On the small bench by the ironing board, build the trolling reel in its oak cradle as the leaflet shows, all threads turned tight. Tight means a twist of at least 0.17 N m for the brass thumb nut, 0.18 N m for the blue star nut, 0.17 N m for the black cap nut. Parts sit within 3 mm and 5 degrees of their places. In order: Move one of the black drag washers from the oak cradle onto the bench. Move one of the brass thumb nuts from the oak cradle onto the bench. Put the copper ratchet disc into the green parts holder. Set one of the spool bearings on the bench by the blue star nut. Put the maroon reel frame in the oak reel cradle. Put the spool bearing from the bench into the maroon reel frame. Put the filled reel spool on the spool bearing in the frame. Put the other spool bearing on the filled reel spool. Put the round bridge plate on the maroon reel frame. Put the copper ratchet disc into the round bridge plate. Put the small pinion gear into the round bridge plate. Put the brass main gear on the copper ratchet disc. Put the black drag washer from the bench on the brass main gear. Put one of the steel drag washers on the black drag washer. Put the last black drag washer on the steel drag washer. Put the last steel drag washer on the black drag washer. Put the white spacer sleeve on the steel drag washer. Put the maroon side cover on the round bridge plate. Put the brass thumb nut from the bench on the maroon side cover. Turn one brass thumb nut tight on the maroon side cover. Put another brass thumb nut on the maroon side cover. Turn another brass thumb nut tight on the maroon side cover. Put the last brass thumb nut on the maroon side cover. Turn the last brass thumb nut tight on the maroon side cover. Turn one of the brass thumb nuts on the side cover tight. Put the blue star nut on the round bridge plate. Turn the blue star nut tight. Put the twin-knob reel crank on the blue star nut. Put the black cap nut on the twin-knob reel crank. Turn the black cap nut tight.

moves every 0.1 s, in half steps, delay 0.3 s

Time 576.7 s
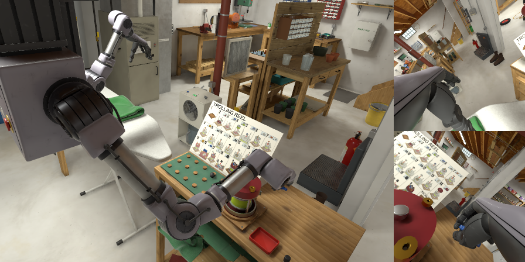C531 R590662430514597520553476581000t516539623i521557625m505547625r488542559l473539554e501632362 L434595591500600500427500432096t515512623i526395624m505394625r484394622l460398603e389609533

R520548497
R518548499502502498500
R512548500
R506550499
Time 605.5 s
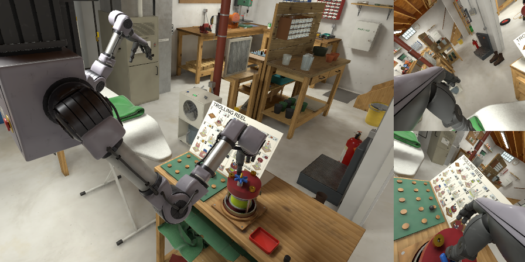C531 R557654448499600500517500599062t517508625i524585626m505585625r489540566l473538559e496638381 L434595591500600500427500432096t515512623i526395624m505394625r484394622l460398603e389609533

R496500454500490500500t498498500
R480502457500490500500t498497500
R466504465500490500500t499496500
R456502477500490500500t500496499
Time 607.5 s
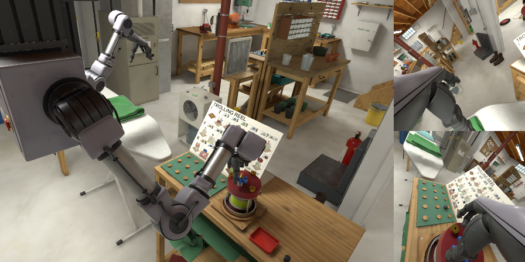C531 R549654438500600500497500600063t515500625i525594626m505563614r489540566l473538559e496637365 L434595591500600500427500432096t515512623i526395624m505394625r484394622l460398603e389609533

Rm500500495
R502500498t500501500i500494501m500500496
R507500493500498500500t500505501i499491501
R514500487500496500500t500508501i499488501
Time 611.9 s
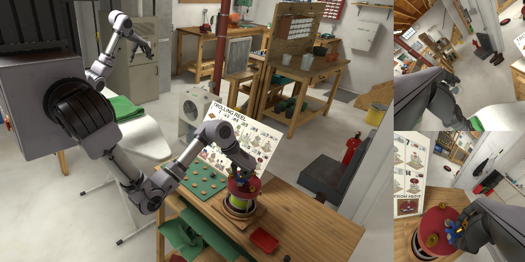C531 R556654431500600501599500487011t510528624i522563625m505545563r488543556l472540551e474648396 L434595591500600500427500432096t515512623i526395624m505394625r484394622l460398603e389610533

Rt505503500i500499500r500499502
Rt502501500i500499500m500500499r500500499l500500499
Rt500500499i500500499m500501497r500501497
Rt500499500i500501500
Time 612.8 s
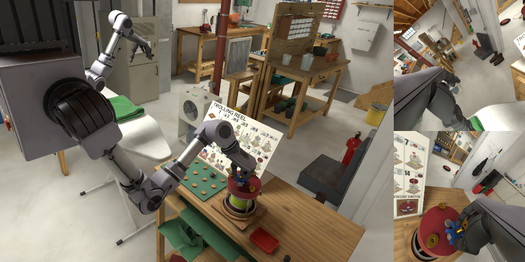C531 R556654432500600501599500486013t508526624i522564625m505544565r488542558l473539553e474648396 L434595591500600500427500432096t515512623i526395624m505394625r484394622l460398603e389609533

Rt508486500i502519501m500499507r500499506l500499504
Rt509488500i502516500m500500506r500499505l500499504
Rt508491500i501510500r500499503
Rt504498500i500498500r500500502
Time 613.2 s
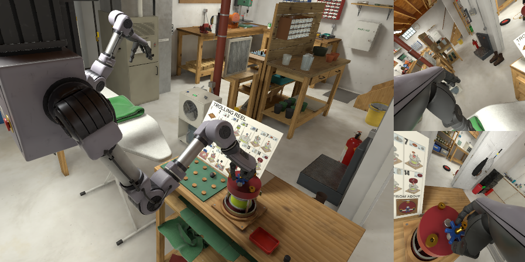C531 R556654431500600501599500486026t511518624i523574625m505543569r489541561l473538556e474648396 L434595591500600500427500432096t515512623i526395624m505394625r484394622l460398603e389609533

Rt498504501i499493501m500500501l500500501
Rt496506501r500500501
hold
Rt498503500
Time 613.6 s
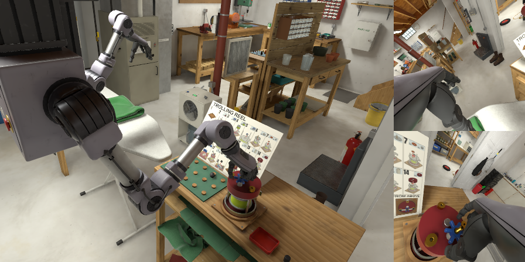C531 R556654431500600500599500486041t519508624i524584625m505543574r489540565l473538559e474648396 L434595591500600500427500432096t515512623i526395624m505394625r484394622l460398603e389609533

Ri500499500
Rt499503500
R500500500500494500500t500500499i500503500
R502500500500482500500i500503500
R502500500500474500500t500499499
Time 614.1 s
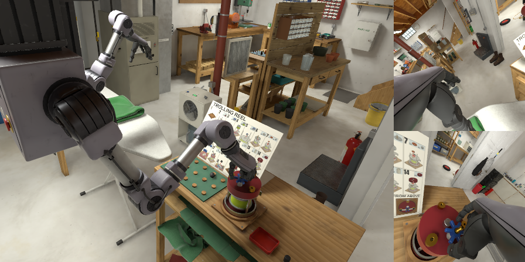C531 R556654431500600500599500486034t515512625i523579626m505543574r489540566l473538559e474648396 L434595591500600500427500432096t515512623i526395624m505394625r484394622l460398603e389609533

R500498500500470500500t500499500
R500498500500476500500
R500500500500486500500
Rt501504501i500497500
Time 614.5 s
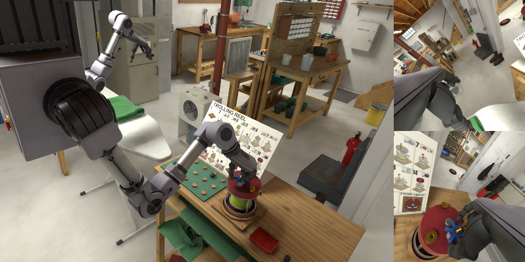C531 R556654431500600500600500499035t515512624i524581626m505543574r489540566l473538559e475649393 L434595591500600500427500432096t515512623i526395624m505394625r484394622l460398603e389609533

Rt500508501i499494500
Rt500511500i499491500
Rt500510500i499489500
Rt500510500i499489500
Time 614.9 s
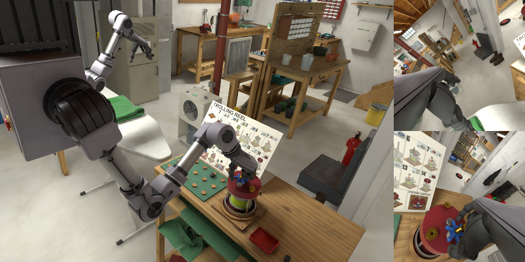C531 R556654431499600500600501508034t515513625i523580626m505543574r489540566l473538559e475649390 L434595591500600500427500432096t515512623i526395624m505394625r484394622l460398603e389609533

Rt501502499i500495499
Rt501513497i499486496m500500498r500500498l500500498
Rt502520494i498480493m500500497r500500497
R500500500500512500500t502514497i499487496m500500497l500500497
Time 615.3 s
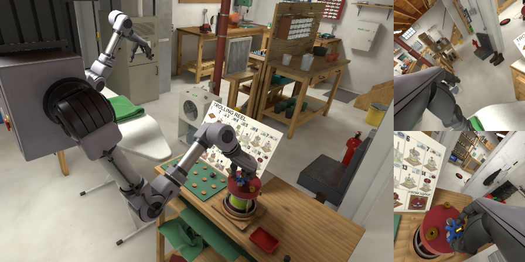C531 R556654431499600500600501508016t514524625i522568626m505543574r489540566l473538559e475649390 L434595591500600500427500432096t515512623i526395624m505394625r484394622l460398603e389609533

R500500500500536500500t502515496i499487496m500500497r500500497
R498500500500554500500t502513497i499489497m500500497r500500497l500500498
R498498500500562500500t504513497m500500497l500500498
R500498498498552500500t508514497i499487496m500500497r500500497l500500498
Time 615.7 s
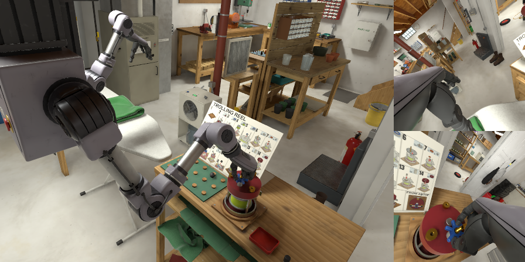C531 R556654431499600500600500502011t513527624i522563625m505543571r489540563l473538557e475649390 L434595591500600500427500432096t515512623i526395624m505394625r484394622l460398603e389609533

R499498496498530500500t512514497m500500497l500500498
Rt513516496i499485495m500500497r500501497l500501498
Rm500500497l500501498
hold
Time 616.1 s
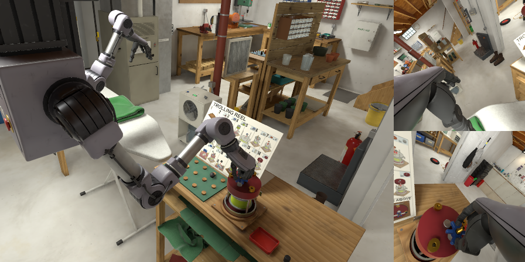C531 R556654432500600501594501466010t507528623i522563625m505543567r489540560l473538555e474647401 L434595591500600500427500432096t515512623i526395624m505394625r484394622l460398603e389610533

Rt514515497i499487496m500501498r500501498l500501498
Rt514513497i499488496
Rt508507499i499493498r500501500
Rt500501500i500499500m500499501r500499501l500499501
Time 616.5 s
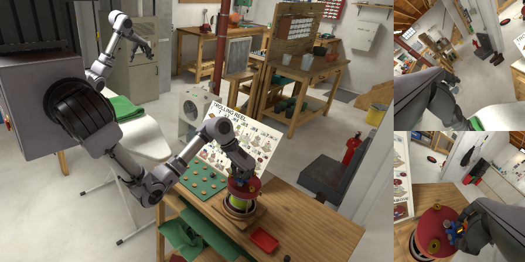C531 R556654431500600501594500465009t508529623i522562625m505544564r488541557l473539552e474647402 L434595591500600500427500432096t515512623i526395624m505394625r484394622l460398603e389609533

Rt499500500i500501500
Rt500499500
Ri500501500
Rt501499500i500501500
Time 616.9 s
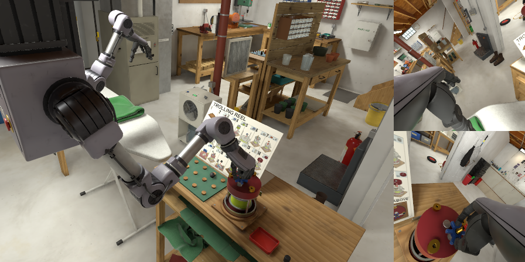C531 R556654431500600501593500464011t507527623i522563625m505544564r488541557l473539552e474647402 L434595591500600500427500432096t515512623i526395624m505394625r484394622l460398603e389609533

R500500498t502495500i501505500
Rt506490500i501511500m500500504r500499504l500500503
Rt507486500i502517500m500500506r500499506l500499505
Rt511485500i502519500m500500506
Rt510488501i501516500m500500506r500500505l500500504
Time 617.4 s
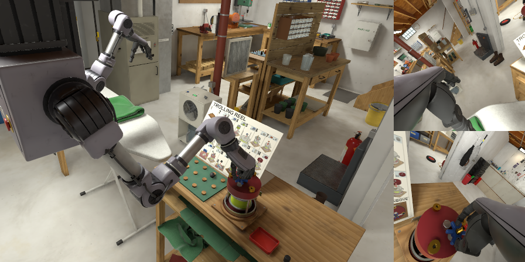C531 R556654432500600501593501464014t506525623i522565625m505543564r488541557l473538552e474647402 L434595591500600500427500432096t515512623i526395624m505394625r484394622l460398603e389609533

R500500500t511492501
Rt504500501i500498501l500500502
Rt498505501i499493501m500501501r500500501
Rt496506500
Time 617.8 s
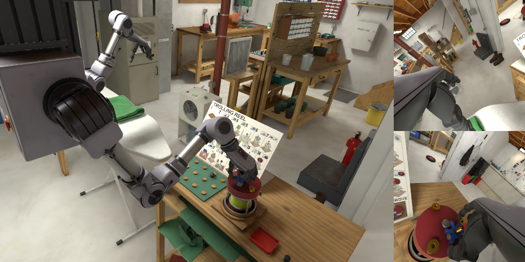C531 R556654431500600500593501464040t516509624i524585625m505543572r489540564l473538558e474647402 L434595591500600500427500432096t515512623i526395624m505394625r484394622l460398603e389609533

Rm500500501
Rt498503500
hold
R500492500i500494499m500500499
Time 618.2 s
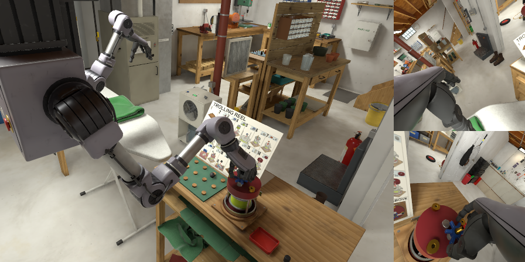C531 R556654431499600500593501463035t516512624i523579626m505544574r489540566l473537559e474647402 L434595591500600500427500432096t515512623i526395624m505394625r484394622l460398603e389609533

R500476500t500510499i499488498m500500497r500501498l500500498
R502462500t501513498i499485497r500500497
R500458498t501511499i499491499m500500497l500500497
R500466500t500494501i501510502m500500502r500500502l500500502
R500482500i501513502r500500503
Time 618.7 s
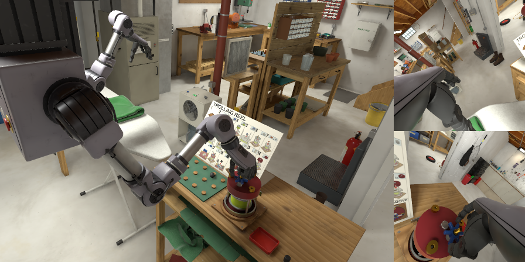C531 R556651431500600500593500463025t515517624i523572625m505543573r489540565l473537558e475646403 L434595591500600500427500432096t515512623i526395624m505394625r484394622l460398603e389609533

hold
Rt500497500
hold
Rt500499500i500501501m500500501
